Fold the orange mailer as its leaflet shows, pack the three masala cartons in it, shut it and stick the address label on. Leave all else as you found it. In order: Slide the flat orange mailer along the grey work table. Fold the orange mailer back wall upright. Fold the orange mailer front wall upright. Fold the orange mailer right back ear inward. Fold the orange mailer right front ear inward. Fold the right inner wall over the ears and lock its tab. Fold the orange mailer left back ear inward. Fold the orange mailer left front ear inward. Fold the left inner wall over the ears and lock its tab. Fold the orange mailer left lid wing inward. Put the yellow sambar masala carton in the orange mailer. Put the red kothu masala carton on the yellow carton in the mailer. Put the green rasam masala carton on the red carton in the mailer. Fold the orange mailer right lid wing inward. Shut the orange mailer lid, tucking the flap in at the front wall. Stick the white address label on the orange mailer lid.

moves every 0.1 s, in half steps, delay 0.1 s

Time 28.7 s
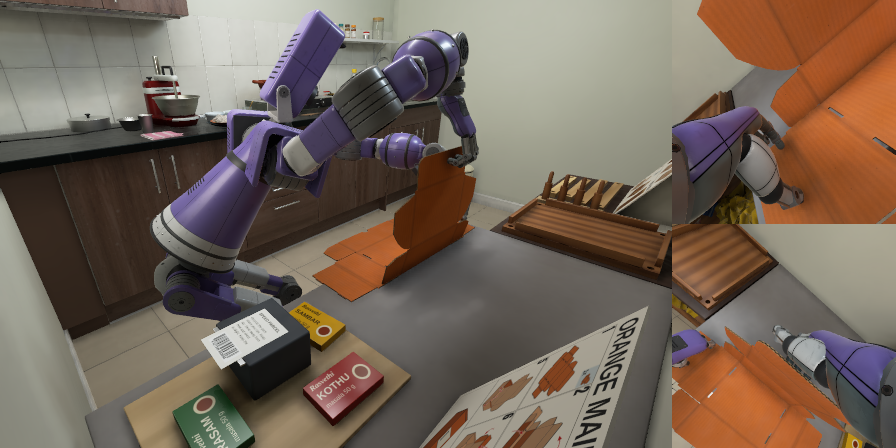C524 R558546460465589530568547444000t564595579i524580604m504584611r487578606e512511403 L588611496501600500443500582040t515492624i515417625m506456574r490460565e510562549

R443514567501494501500
R444520563501494501500
R444526563501494501500e504484521
R444534563501492501500e507484524
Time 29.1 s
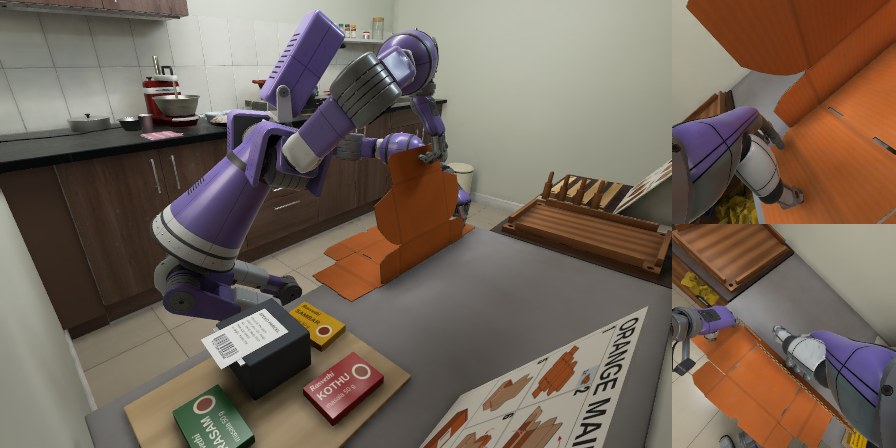C524 R547549472462588529570548447000t564595579i523580605m504584611r487578606e512507406 L588611496501600500443500582040t515492624i515417625m506456574r490460565e510562548

R447540560501492501500e508482528
R452546556501494501500e510482533
R454550553501494501500e511484534
R457554551501494501500i500501500
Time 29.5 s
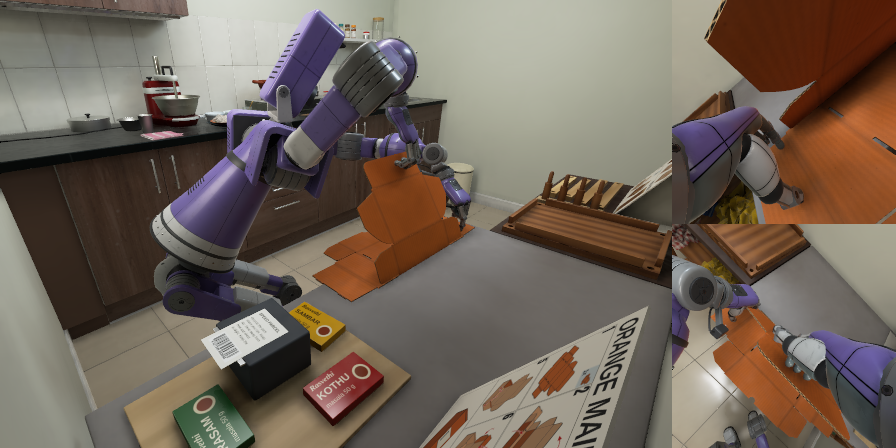C524 R533558487461588527573548451000t564595579i523580605m504584611r487578606e514502415 L588611496501600500443500582040t515492624i515417625m506456574r490460565e510562549

R477560528500494500500m501500501
R509570494500494500500
R533576465500494500500
R546572452500494500500
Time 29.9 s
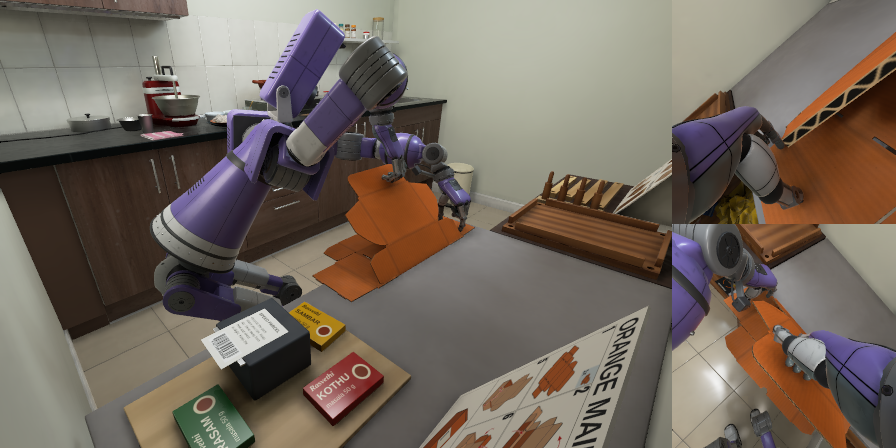C524 R530571490459588525575548454000t564595579i523581605m505584611r487578606e517504415 L588611496501600500443500582040t515492624i515417625m506456574r490460565e510562549

R553570445500494500500
R556568442499494499500e512562452
R553566442
R553568445499498499500m499501500
